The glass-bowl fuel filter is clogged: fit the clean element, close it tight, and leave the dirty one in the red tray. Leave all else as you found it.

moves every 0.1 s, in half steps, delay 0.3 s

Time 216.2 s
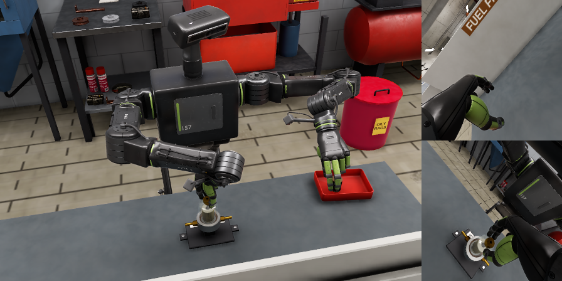C537 R492703450500600500445500584027t515525624i524568625m506568625r490540566l479539560e441652457 L580692457514594469503531595068t515495625i523412626m506411626r490460566l479461560e616671558

Rt500499500i500496500m500501500
Ri500496500m500501500
R498500502498508500500t501505499i499499499m500497499l500500499
R498500502498524498500t501512497i499496498m500493498r500500497l500500497
R498498502500548498500
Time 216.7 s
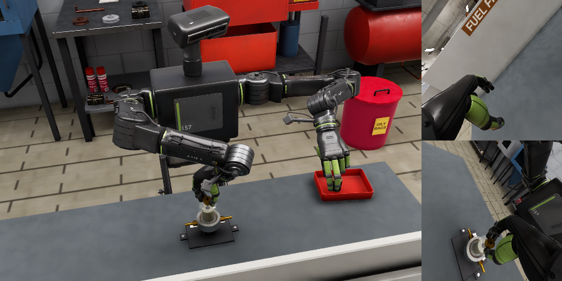C537 R492703450499600501426499568020t515528624i524563625m506564625r490540566l479539560e445647460 L580692457514594469504531595068t515495625i523412626m506411626r490460566l479461560e616671558

R498498500500578500500t501512497i499494499r500500497e466504493
R498498500500598500500r500500497l501501498e448496495
R498496500500608498500t501512497i499494498m499493497r500500497l501501498
R498498500500610498500t502513496i499492497m499491496r500500497l501501498e410510494
R498496500500608498500t502515496i498491497r500500497l500500498e398532494
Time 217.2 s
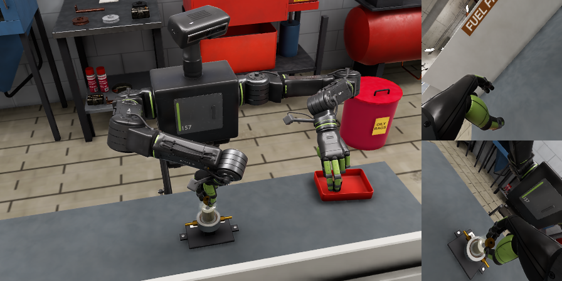C537 R492703450499600500455500589018t515530624i524562625m507564625r490540563l479539557e441648458 L580692457514594469504531595068t515495625i523412626m506411626r490460566l479461560e616671558

R498496500500608500500t502516495m500491496l500500498
R498496498500610498500r500501497l500500498
R500496498498610498500t501515495l500500498
R498496498498610500500e423458540
R498496498498606500500
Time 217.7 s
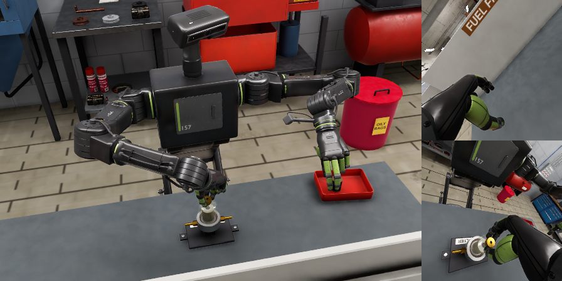C537 R492704450499600500550500586017t515531624i524562625m506563625r490540559l479540554e417651458 L580692457514594469504531595068t515495625i523412626m506411626r490460566l479461560e616671558

R498496498498598498500r499501499l500501499e469422551
R498498496496590498500
R498498496496576500500
R498498496498560500500m499492497r500502499e549398559
R498498496498552500500
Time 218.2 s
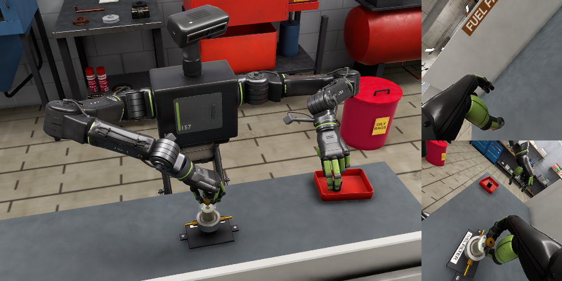C537 R492704451499600501600501506017t516531624i524562625m506563625r490541557l479541552e399638468 L580692458514594469504531595068t515495625i523412626m506411626r490460566l479461560e616671558

R496498496496550500500e590402572
R496498496496548502500e579428560
R496498496498546502500t499517495m500494498e559458543
R494498496498542500500e543474529
R494498494498540500500e532484517
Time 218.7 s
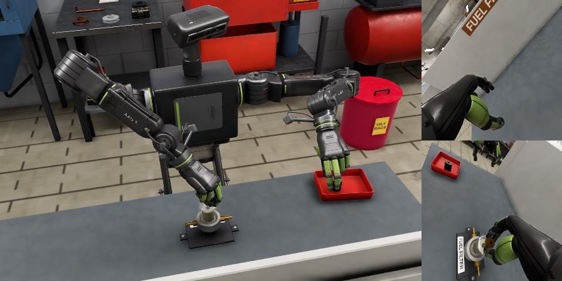C537 R493703451500600501587500450017t516530624i523562625m506562624r490543556l478541551e413612484 L580692458514594469504531595068t515495625i523412626m506411626r490460566l479461560e616671558

R494500494498542502500e520496504
R496500496498550502500e514506490
R496500496498574502500e521516474
R496500496498598502500e537528457
R496498496498608502500e551540445
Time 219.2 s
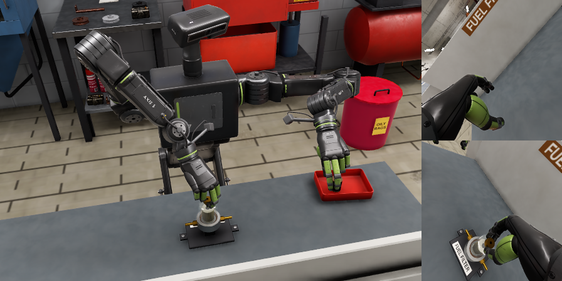C537 R493703451501600501560500420017t515529624i523561625m506562625r490543556l478541551e423606491 L580692458514594469504531595068t515495625i523412626m506411626r490460566l479461560e616671558

R496498498498610502500e557554437
R496498498500610502500i499494498e556568433
R494498500500604502500e559562447
R494498500500594502500
R496498502500582502500
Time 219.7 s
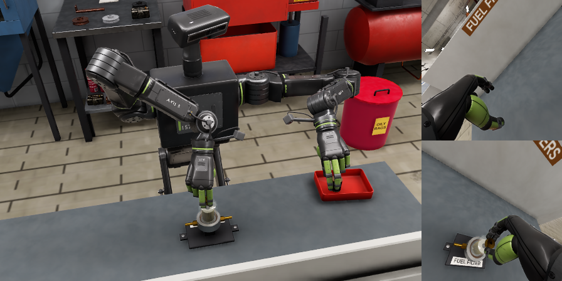C537 R493703450501600500479500402017t513529624i523561625m506562625r490543556l478541551e433614479 L580692458514594469504531595068t515495625i523412626m506411626r490460566l479461560e616671558

R496498502500572502500t504518495m500492497
R496498502500562502500t505516495m500492497
R496498502500550502500t504511497i500497499m500494498
R496498502500542500500e514522488
R498498502500532500500i499496499e506526484
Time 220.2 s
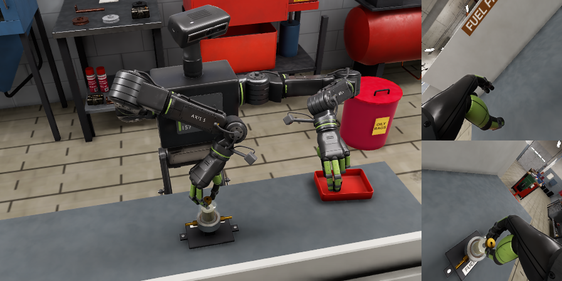C537 R493703450500600500413500450017t512530624i523561625m506563625r490543556l478541551e446624472 L580692457514594469504531595068t515495625i523412626m506411626r490460566l479461560e616671558

R498498502500522500500
R498498502500512500500t504513496m500493497
Rt505515496i499494498m500492497
Rt506517495i499493498m499491496
Rm499490496
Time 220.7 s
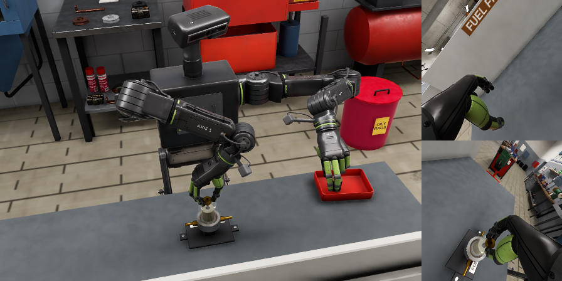C537 R492703450500600500401500484018t512530624i524561625m506563625r490543556l478541551e450629470 L580692457514594469504531595068t515495625i523412626m506411626r490460566l479461560e616671558

Rt504511497i499496498m500494497
R496498502500498500500t501502500i500499500m501499500
R496498502500496500500t500498500i500502500m500502500
Rt500496500i500504500m500504500
R498494502t500494500i500508500m500507500r500499501l500500501
R498482502500502498500t502484500i499518500m500514500r500498504l500500503
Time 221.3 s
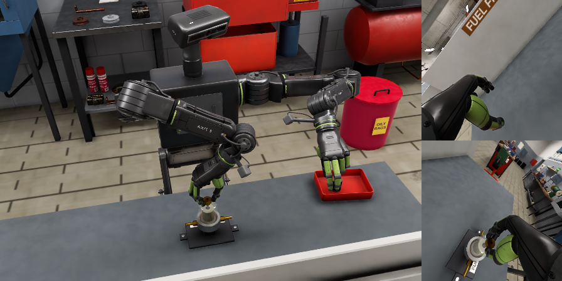C537 R492703450499600500401499485018t512530624i524561625m507564625r490543556l478541551e450629470 L580692457514594469504531595068t515495625i523412626m506411626r490460566l479461560e616671558

R498466502498500498500t502488500i500515500r500499503l500499503
R496444502492490498500t502492500i500509500r500498506l501498505e495456532
R490434502488480496500i500502500r500499504l500499503e485442542
R474442499484474496500t501500500r500500504l500500503e461448535
R454456493482470496500r500501503l500500502
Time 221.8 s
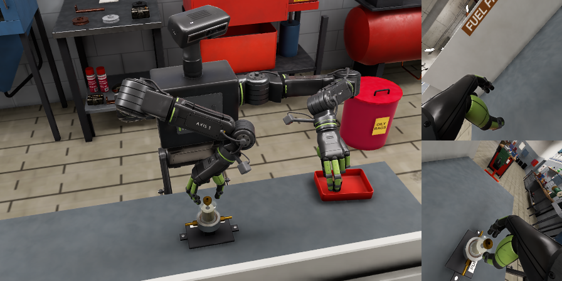C537 R492701450500600500401500484041t513518624i524574625m507575625r490542558l478541553e449628470 L580692457514594469504531595068t515495625i523412626m506411626r490460566l479461560e616671558

R438468485482470498500r500500502
R430476482482470498500r500500502
R426480482480470500500r500499501l501500501
R426482484480470502500r500499501
R426482486480470502500
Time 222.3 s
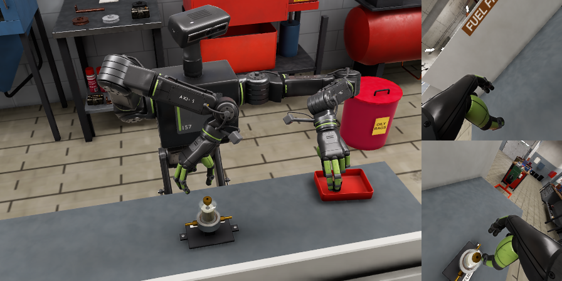C537 R484686448505599486408499461050t515514624i524579625m507579625r490541564l478540558e436615478 L580692458514594469504531595068t515495625i523412626m506411626r490460566l479461560e616671558

R432482486482474502500l500499501
R448486489486480502500
R466492495490488502500
R484496498496494502500
hold
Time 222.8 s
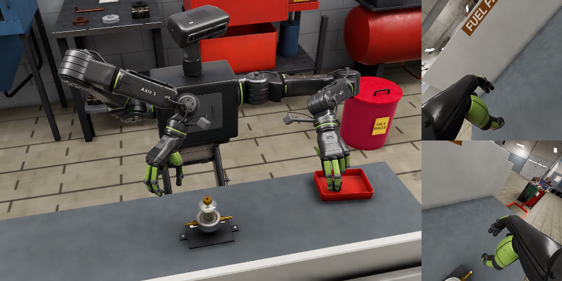C537 R466682442510595471422489438050t515514624i524579625m507579625r490540566l479540559e411613484 L580692457514594469504531595068t515495625i523412626m506411626r490460566l479461560e616671558

R498498500500500500500
hold
hold
hold
hold
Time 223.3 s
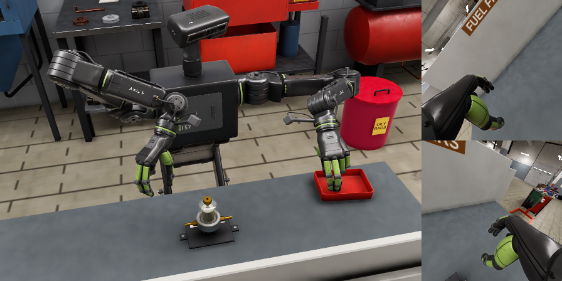C537 R461681441511594468426486434050t515514624i524579625m507579625r490540566l478539560e405614485 L580692457514594469503531595068t515495625i523412626m506411626r490460566l479461560e616671558

hold
hold
hold
hold
hold
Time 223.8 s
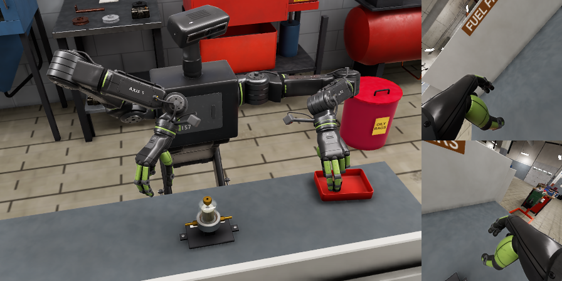C537 R461681441511594468426486434050t515514624i524579625m507579625r490540566l478539560e405614485 L580692457514594469504531595068t515495625i523412626m506411626r490460566l479461560e616671558

hold
hold
hold
hold
hold
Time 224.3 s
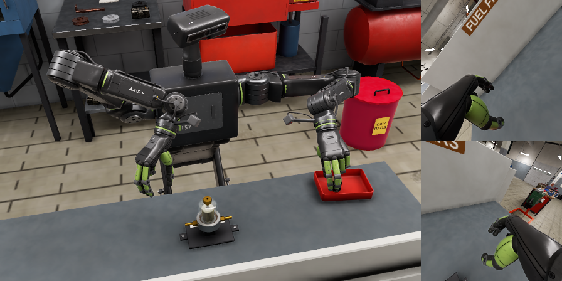C537 R461681441511594468426486434050t515514624i524579625m507579625r490540566l478539560e405614485 L580692457514594469504531595068t515495625i523412626m506411626r490460566l479461560e616671558

done
